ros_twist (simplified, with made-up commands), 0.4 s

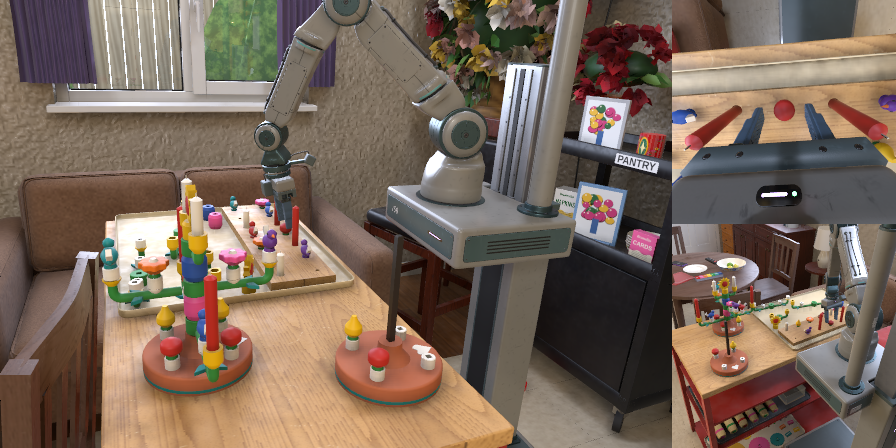R 422 -188 64, -17 -1 -99, -6 100 0, 57. Base. Camera 741 1062 493, -33 -89 -32, -94 33 4

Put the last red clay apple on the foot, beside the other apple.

twist: {linear: {x: 0.000, y: 0.002, z: -0.045}, angular: {x: 0.00, y: 0.00, z: 0.00}}
gripper: {position: 0.057}
cmd_vel: {linear: {x: 0.000, y: 0.000}, angular: {z: 0.000}}
